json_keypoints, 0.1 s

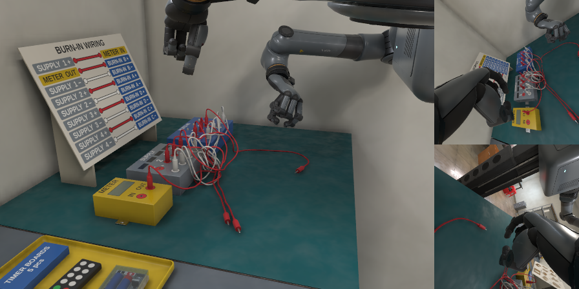R 368 -230 112, 24 44 -87, -74 66 13, 7, tips 17 29 107, 25 63 109, 6 44 75, -13 40 66. L 502 109 304, 17 -1 -99, -47 88 -9, 7, tips 17 -30 108, 25 -63 109, 6 -44 75, -13 -40 66. Base. Camera 252 762 424, 26 -90 -35, -96 -28 0
{"right": {"points": [339.5, -282.5, 216.3, 378.3, -238.8, 110.6, 358.2, -220.6, 114.3], "thumb": [17.4, 29.5, 107.4], "index": [25.4, 62.9, 108.8], "middle": [5.6, 43.9, 75.2], "ring": [-13.1, 40.3, 66.4]}, "left": {"points": [482.1, 109.6, 422.5, 495.8, 120.5, 303.0, 508.7, 96.7, 305.4], "thumb": [17.4, -29.9, 107.9], "index": [25.4, -63.1, 109.1], "middle": [5.6, -44.1, 75.0], "ring": [-13.1, -40.3, 66.5]}, "base": [0.0, 0.0, 0.000]}

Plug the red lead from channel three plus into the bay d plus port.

{"right": {"points": [309.1, -279.5, 191.7, 347.8, -220.6, 93.6, 325.4, -204.9, 98.1], "thumb": [17.4, 29.6, 107.7], "index": [25.8, 63.5, 108.5], "middle": [5.6, 43.8, 74.9], "ring": [-13.2, 40.6, 66.4]}, "left": {"points": [481.9, 109.6, 422.6, 495.6, 120.7, 303.1, 508.6, 96.6, 305.5], "thumb": [17.3, -29.9, 107.9], "index": [25.7, -63.4, 109.0], "middle": [5.6, -43.9, 74.7], "ring": [-13.2, -40.6, 66.4]}, "base": [-0.1, 0.0, 0.000]}
